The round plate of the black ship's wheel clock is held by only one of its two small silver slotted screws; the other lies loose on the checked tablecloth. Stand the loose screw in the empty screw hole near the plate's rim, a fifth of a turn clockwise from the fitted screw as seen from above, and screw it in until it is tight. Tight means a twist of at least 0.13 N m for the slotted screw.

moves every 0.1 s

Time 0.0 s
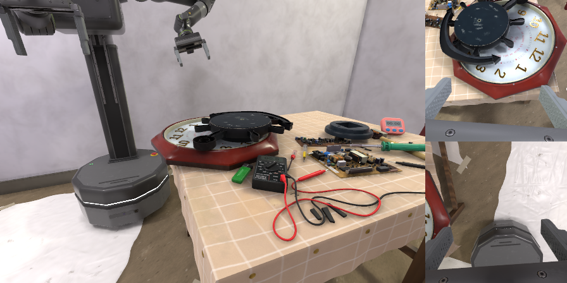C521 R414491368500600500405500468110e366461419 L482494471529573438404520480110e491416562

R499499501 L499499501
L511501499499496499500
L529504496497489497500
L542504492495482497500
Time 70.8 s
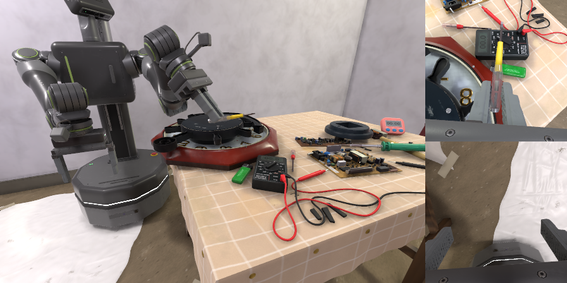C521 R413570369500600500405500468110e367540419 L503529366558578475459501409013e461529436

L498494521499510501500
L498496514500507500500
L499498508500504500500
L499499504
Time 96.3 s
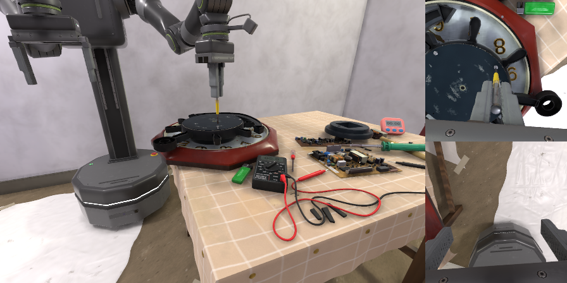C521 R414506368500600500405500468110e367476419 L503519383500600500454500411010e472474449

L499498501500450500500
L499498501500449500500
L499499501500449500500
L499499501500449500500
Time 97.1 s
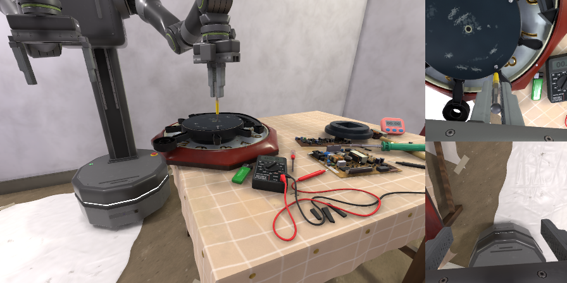C521 R414506368500600500405500468110e367476419 L503519383500600500588500452010e472474449

L499499501500449500500
L499499501500449500500
L499498502500449500500
L499498502500449500500
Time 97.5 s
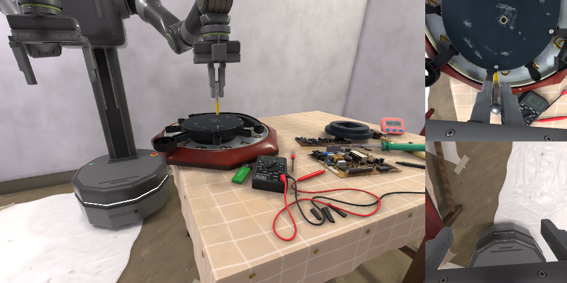C521 R414506368500600500405500468110e367476419 L503519383500600500596500527010e472474449

L499499501500453500500
L499499501500471500500
L498498501500490500500
hold
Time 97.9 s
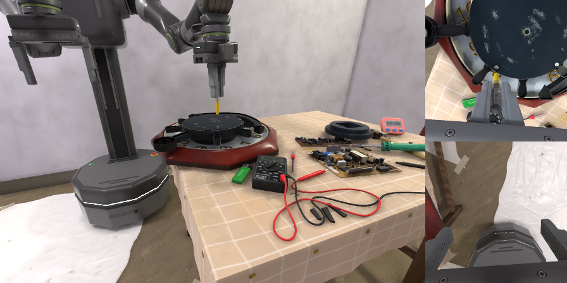C521 R414506368500600500405500468110e367476419 L503519383500600500574500567010e472474449

hold
L499501500
L498503500
L498502501
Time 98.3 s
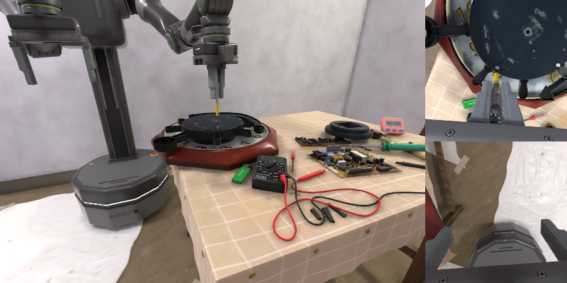C521 R414506368500600500405500468110e367476419 L503520382500600500575500567010e472474449

L499501501
L499501501
hold
hold
L499499502
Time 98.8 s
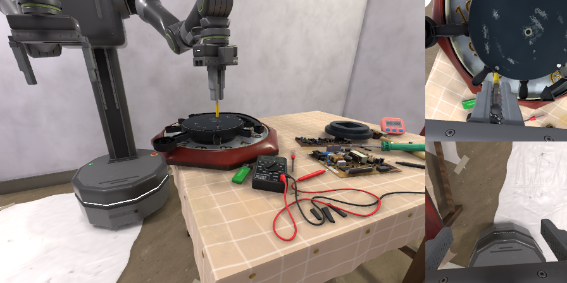C521 R414506368500600500405500468110e367476419 L503521382500600500575500567010e472474449

hold
L499499503
hold
L500500502
hold
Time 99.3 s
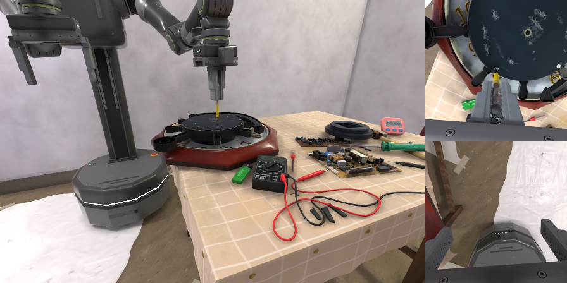C521 R414506368500600500405500468110e367476419 L503521383500600500575500567010e472474449

L499500501
hold
hold
L499500501500522500500
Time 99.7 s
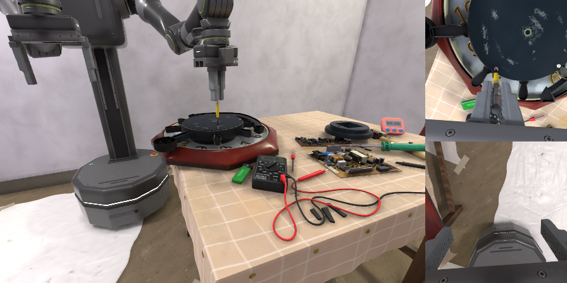C521 R414506368500600500405500468110e367476419 L503521383500600500578500563010e472474449

L499500501500544500500
L499500501500551499500
L499500501500552499500
L499500501500553500500
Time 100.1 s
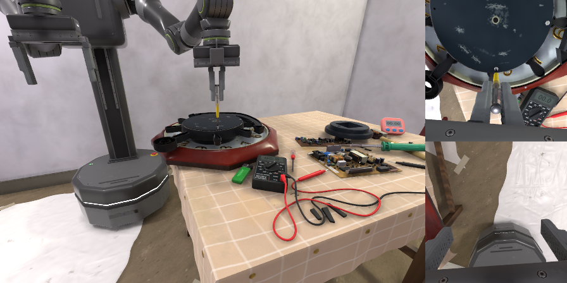C521 R414506368500600500405500468110e367476419 L503521383500600500600500491010e472474449

L499500501500553500500
L499500501500553499500
L499500501500553499500
L499500501500553500500
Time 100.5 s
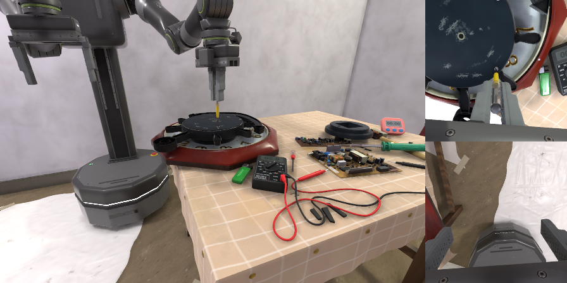C521 R414506368500600500405500468110e367476419 L503521383500600500563500423010e472474449

L499500501500553500500
L499500501499553500500
L499500501499553500500
L498500501500553500500
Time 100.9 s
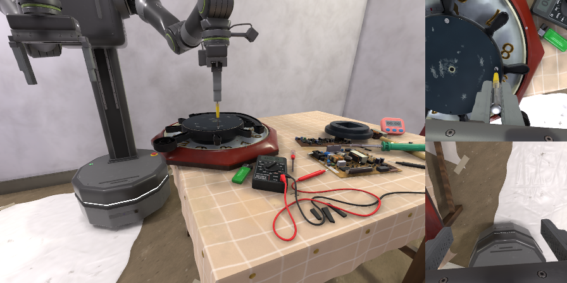C521 R414506368500600500405500468110e367476419 L503521383500600500489500401010e472474449

L498500501500553499500
L498500501499553500500
L499500501500550500500
L499500501500535500500
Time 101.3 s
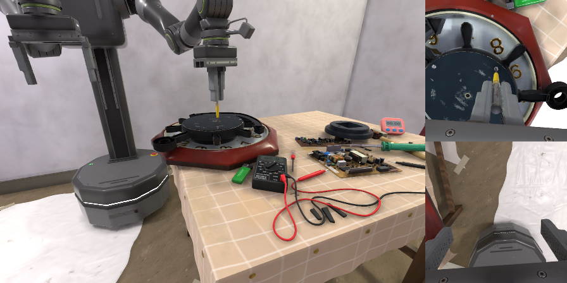C521 R414506368500600500405500468110e367476419 L503521383500600500425500434010e472474449

L499499501500517500500
L499499501500502500500
L499498501500492500500
L499496501499492500500
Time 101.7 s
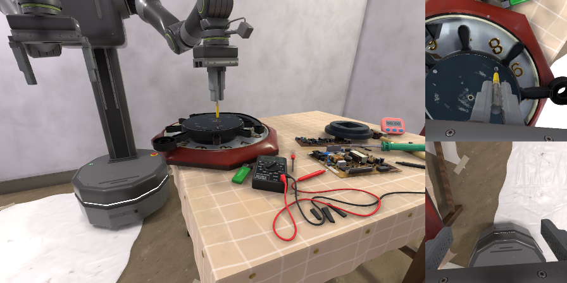C521 R414506368500600500405500468110e367476419 L503521383500600501424500435010e472474449

L499493501499495500500
L498493501500496500500
L498494501500493500500
L499496501500476500500
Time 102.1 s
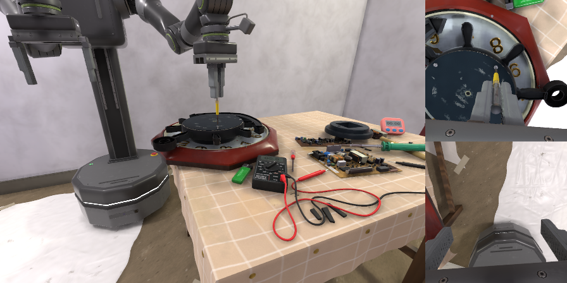C521 R414506368500600500405500468110e367476419 L503519383500600500433500426010e472474449

L499498501500458500500
L499499501500451500500
L499499501500450499500
L499499501500450499500
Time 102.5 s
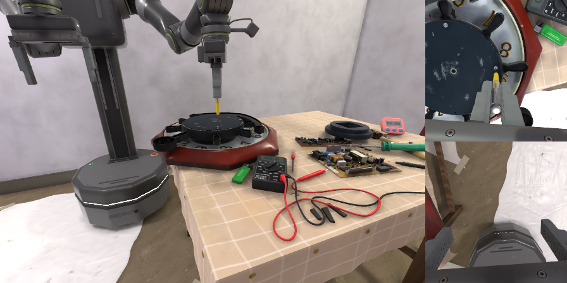C521 R414506368500600500405500468110e367476419 L503519383500600500500500400010e472474449

L499499501500450500500
L499498501500449500500
L499498501500449500500
L499499502500449500500
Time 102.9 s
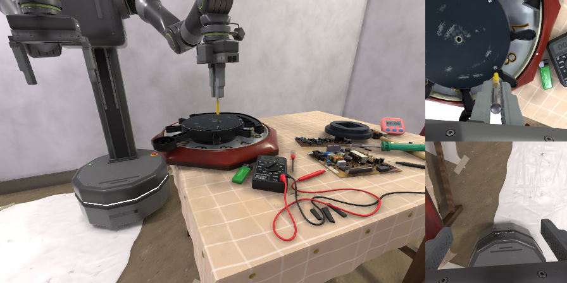C521 R414506368500600500405500468110e367476419 L503519383500600500570500429010e472474449

L499499502500449500500
L499498501500449500500
L499498501500449500500
L498499501500449500500
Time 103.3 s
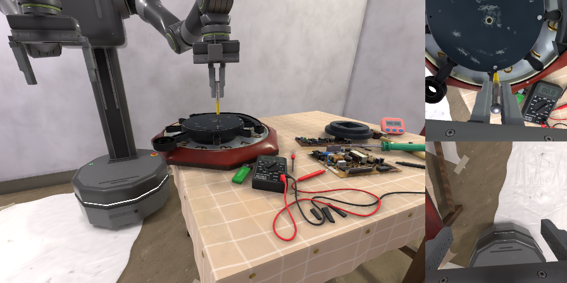C521 R414506368500600500405500468110e367476419 L503519383500600500600500499010e472474449

L498499502500450500500
L499499502500450500500
L499498502500453500500
L499498501500470500500
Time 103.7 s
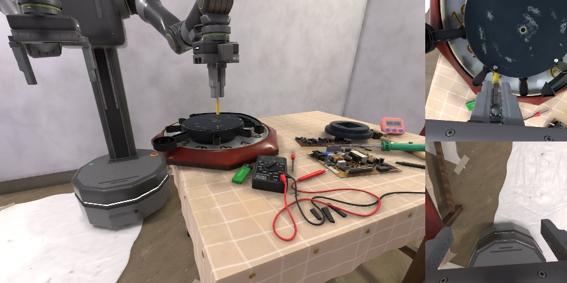C521 R414506368500600500405500468110e367476419 L503519383500600500577500564010e472474449

hold
hold
hold
L498501500
L497502499
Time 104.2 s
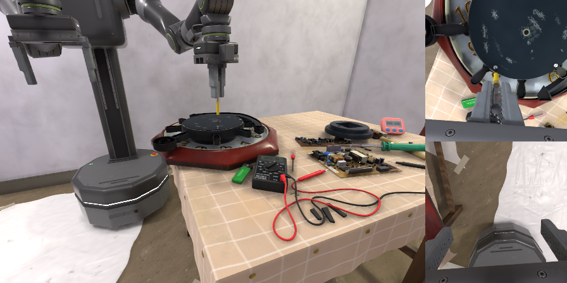C521 R414506368500600500405500468110e367476419 L503520383500600500575500567010e472474449

L497502500
L498501501
L499501501
L499500501
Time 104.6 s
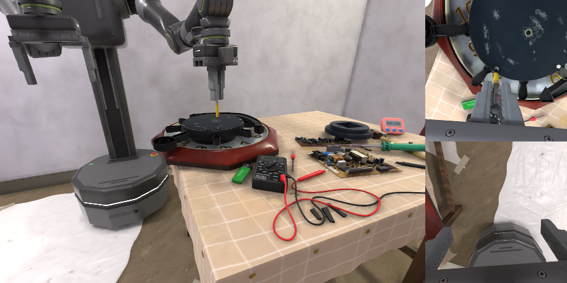C521 R414506368500600500405500468110e367476419 L503521382500600500575500567010e472474449

hold
L499500502
hold
L500499503500499500500
hold
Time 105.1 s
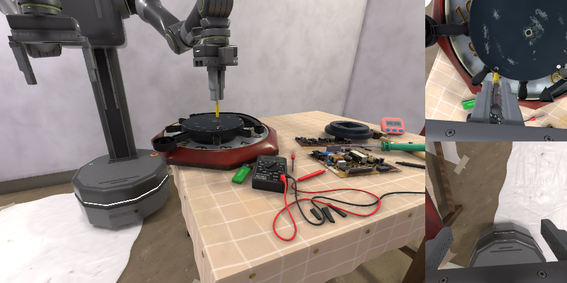C521 R414506368500600500405500468110e367476419 L503521383500600500574500567010e472474449

L499500503
L499500502
L499500501
hold
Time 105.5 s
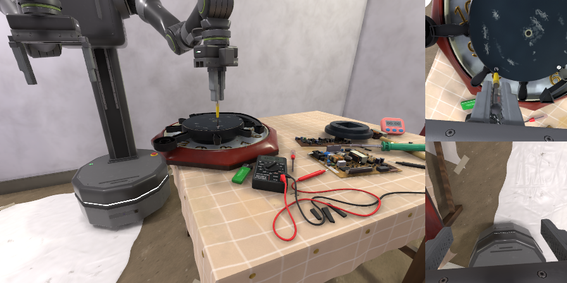C521 R414506368500600500405500468110e367476419 L503521383499600500574500567010e472474449

L498500500
hold
hold
L499500501500522500500
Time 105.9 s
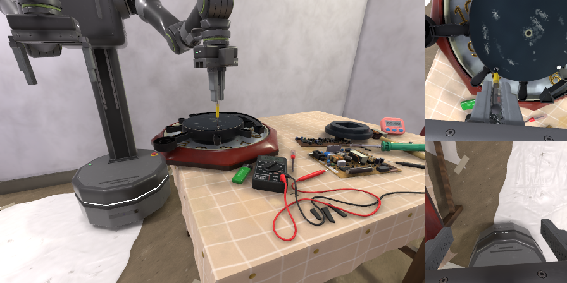C521 R414506369500600500405500468110e367476419 L503521383500600500574500567010e472474449

L499500501500545500500
L499500501499552500500
L499500501499553500500
L499500501500553499500
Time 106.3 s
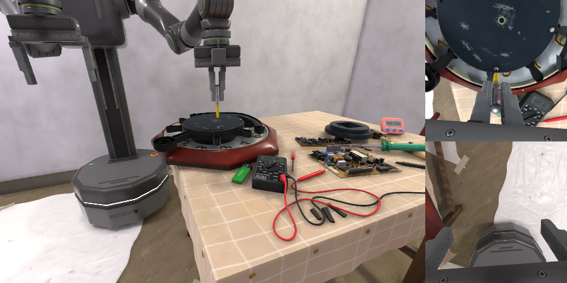C521 R414506368500600500405500468110e367476419 L503521383499600500600501501010e472474449

L499500501500553499500
L499500501500553500500
L499500501500553500500
L499500501499553500500
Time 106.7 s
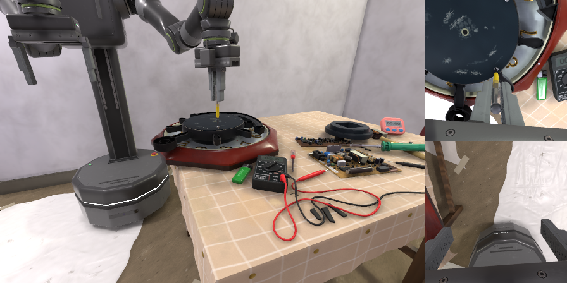C521 R414506368500600500405500468110e367476419 L503521383500600500571501429010e472474449

L499500501499553500500
L499500501500553499500
L499500501500553499500
L499500501500553500500
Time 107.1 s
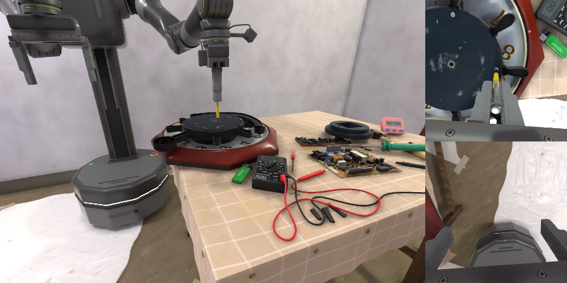C521 R414506368500600500405500468110e367476419 L503521383500600500499500400010e472474449

L499500501500553500500
L499500502499553500500
L498500502499550500500
L498500501500535500500
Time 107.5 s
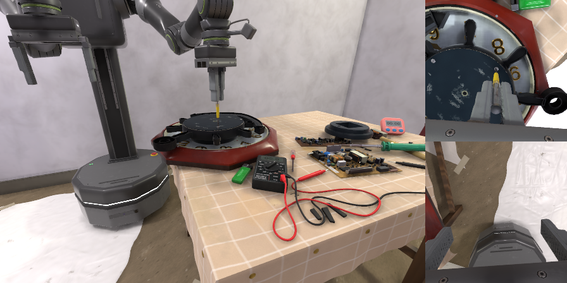C521 R414506368500600500405500468110e367476419 L503521383500600500429500430010e472475449

L499500501500517500500
L499499501500501500500
L499498501500492500500
L499496501500492500500
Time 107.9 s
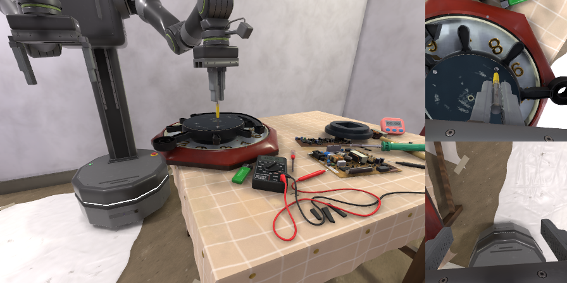C521 R414506368500600500405500468110e367476419 L503521383500600500423500436010e472474449

L498493501500495500500
L498493501500496499500
L499494501500493499500
L499497501500476500500
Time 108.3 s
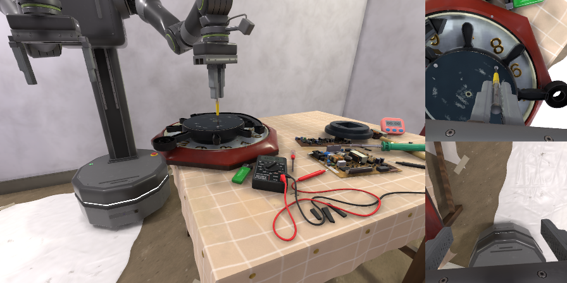C521 R414506368500600500405500468110e367476419 L503520383500600500429501429010e472474449

L499498501500459500500
L499499501500451500500
L498499501500450500500
L498500501500449500500
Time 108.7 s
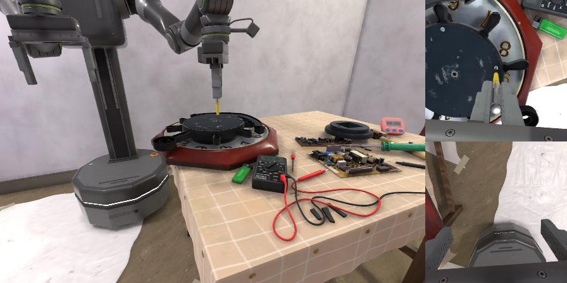C521 R414506368500600500405500468110e367476419 L503519383500600500490500400010e472474449

L498500501500449500500
L499500501500450499500
L499499501500450499500
L499499501500449500500
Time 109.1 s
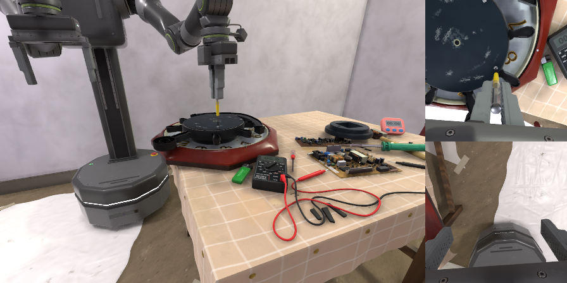C521 R414506368500600500405500468110e367476419 L503520383500600500563500422010e472474449

L499499501500449500500
L499499501500449500500
L498499501500449500500
L498499501500449500500
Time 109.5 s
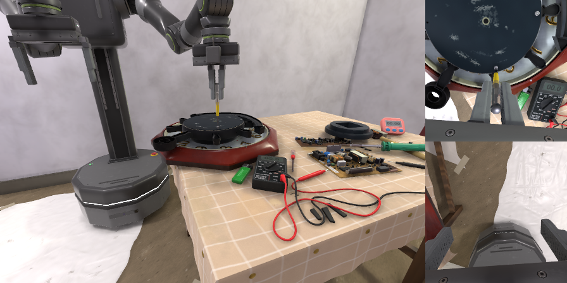C521 R414506368500600500405500468110e367476419 L503520383500600500599500489010e472474449

L499499500500450500500
L499500500500450500500
L499499501500452499500
L498500502500470499500
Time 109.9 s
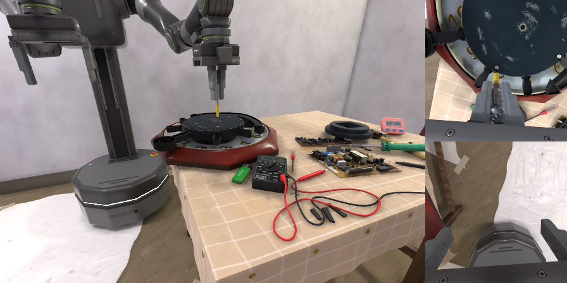C521 R414506368500600500405500468110e367476419 L503521382500600500580500560010e472474448

hold
L499500501499499500500
hold
L499500502500500500500
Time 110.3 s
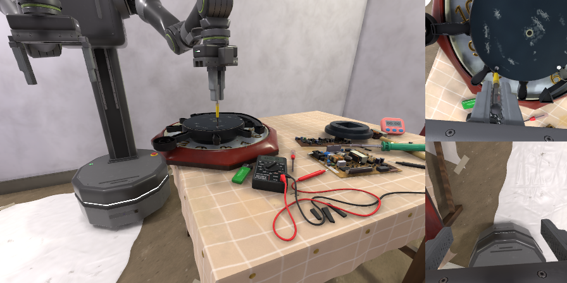C521 R414506368500600500405500468110e367476419 L503521382500600500574500567010e472474449

L499500502
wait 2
L500500503
hold
L499500503
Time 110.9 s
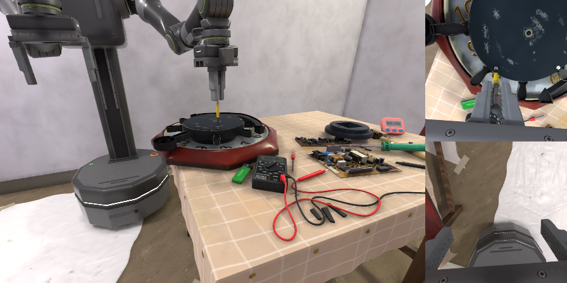C521 R414506368500600500405500468110e367476419 L503521383500600500574500567010e472474449

hold
hold
L498500501
hold
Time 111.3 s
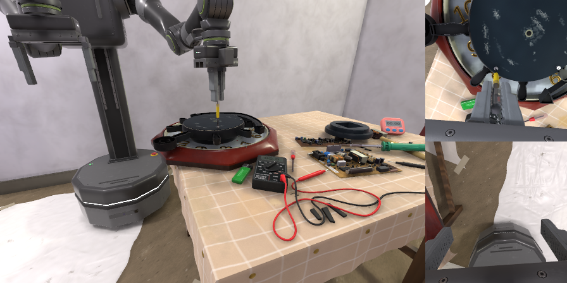C521 R414506368500600500405500468110e367476419 L503521383500600500574500567010e472475450

hold
L499500501500522500500
L499500501500544500500
L499500501500552500500
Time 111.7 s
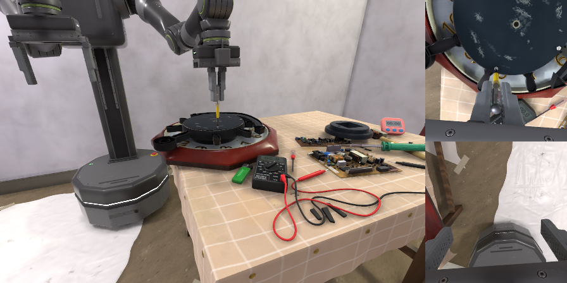C521 R414506369500600500405500468110e367476419 L503522383500600500595500531010e472475449

L499500501500553500500
L499500501500553500500
L499500501500553499500
L499500501500553499500
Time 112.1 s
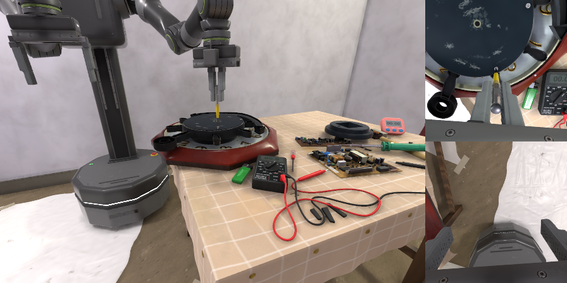C521 R414506368500600500405500468110e367476419 L503522383500600500588500453010e472474449

L499500501500553500500
L499500501500554500500
L499500501500554499500
L499500501499553499500
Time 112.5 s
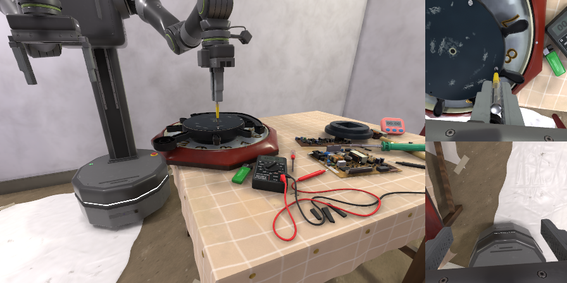C521 R414506368500600500405500468110e367476419 L503522383500600500528500404010e472474449

L499500501499553500500
L499500501500553500500
L499500501500553500500
L499500501499553500500
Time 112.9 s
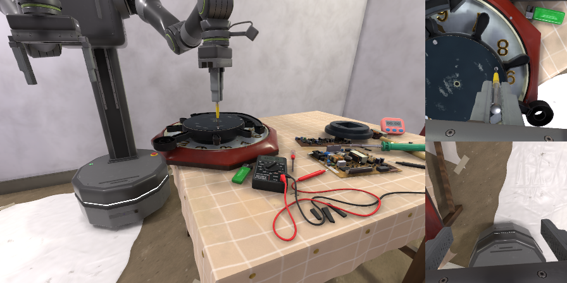C521 R414506368500600500405500468110e367476419 L503522383500600500451500413010e472474449

L499500501499550500500
L499500501500535500500
L499499501500517499500
L499499501499502499500
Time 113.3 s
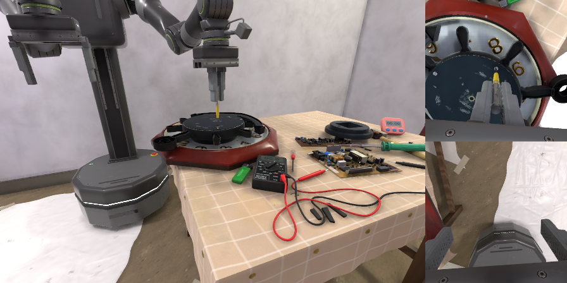C521 R414506368500600500405500468110e367476419 L503522383500600500420500440010e472474449

L499498501499492500500
L499496500500492500500
L499493500500495500500
L498493501500496500500
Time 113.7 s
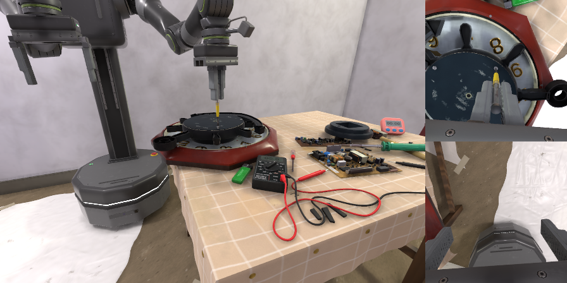C521 R414506368500600500405500468110e367476419 L503520383500600500426500433010e472474449

L499494501499493500500
L499497501500476500500
L499498501500458500500
L498499501500451499500
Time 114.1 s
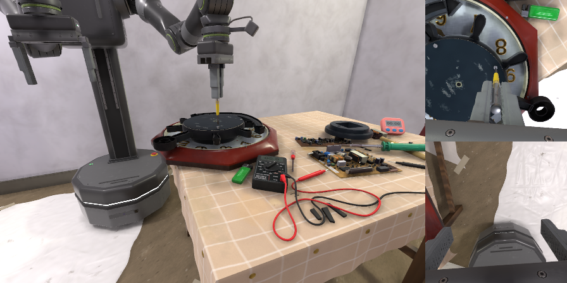C521 R414506368500600500405500468110e367476419 L503520383500600500463500407010e472474449

L499499501500450499500
L499499501500450500500
L499499501500449500500
L499500501500449500500
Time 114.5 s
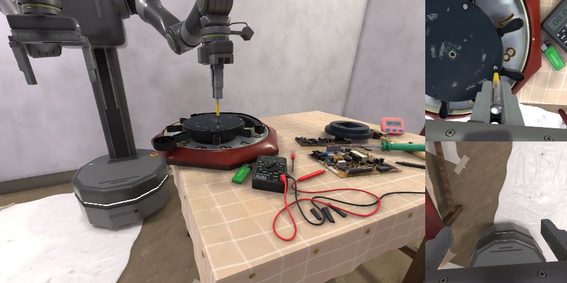C521 R414506368500600500405500468110e367476419 L503520383500600500538500408010e472474449

L498500501500450500500
L498499501500449500500
L498499501500449500500
L499499501500450500500
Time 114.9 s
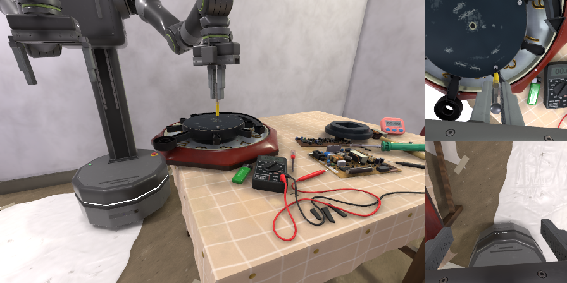C521 R414506368500600500405500468110e367476419 L503520383500600500592500460010e472474449

L499499500500449500500
L499499500500449500500
L498499501500449500500
L498499501500449500500
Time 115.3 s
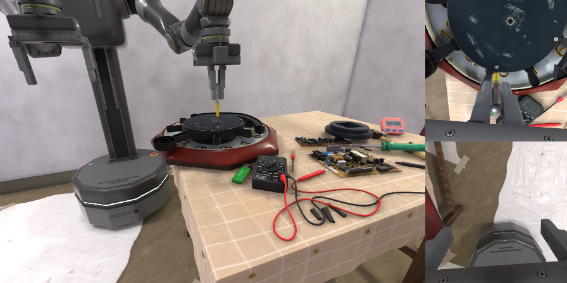C521 R414506368500600500405500468110e367476419 L503520383500600500593500536010e472474449

L499500501500453500500
L499500501500471500500
L499500501499490500500
hold
